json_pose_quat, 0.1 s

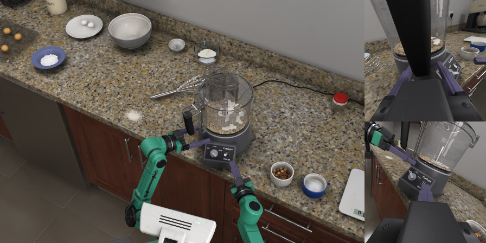R 364 386 93, 1 100 -10, 95 2 31, 0. L 288 544 116, 95 23 -23, 24 -97 0, 64. Camera -26 -650 1611, 13 65 -75, 97 -24 -4
{"right": {"position": [0.364, 0.386, 0.093], "rotation": [0.391, -0.439, -0.595, -0.547], "gripper": 0.000}, "left": {"position": [0.288, 0.544, 0.116], "rotation": [0.075, -0.778, -0.093, -0.617], "gripper": 0.064}}

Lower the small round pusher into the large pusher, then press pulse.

{"right": {"position": [0.365, 0.385, 0.094], "rotation": [0.391, -0.439, -0.595, -0.548], "gripper": 0.001}, "left": {"position": [0.281, 0.542, 0.129], "rotation": [0.073, -0.802, -0.101, -0.584]}}
